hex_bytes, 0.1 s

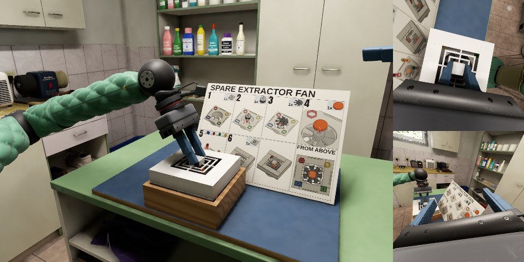R 322 -2 455, -54 7 84, 77 -37 52, 110. L -5 255 569, 44 87 -23, -48 1 -88, 27. Camera 1263, -1 32 95, 100 2 0

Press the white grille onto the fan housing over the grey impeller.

7FF8007FA800800800000805801802800800800FF6
